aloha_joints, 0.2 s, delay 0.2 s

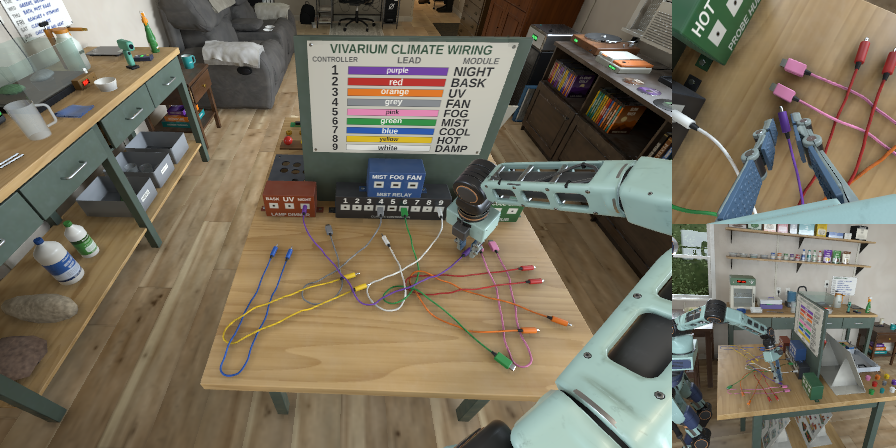R joints 57 61 62 104 -90 58 93, 579 -184 35, 25 -26 -93, -72 -69 0, 24. Torso joints 379. Base. Camera 2 138 669, 72 3 -70, 4 -100 0
[0.987, 1.073, 1.091, 1.815, -1.568, 1.012, 1.616, 0.17, 0.379, 0.000, 0.000, 0.000]

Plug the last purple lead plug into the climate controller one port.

[0.977, 1.088, 1.065, 1.819, -1.600, 0.991, 1.647, 0.00, 0.379, 0.000, 0.000, 0.000]
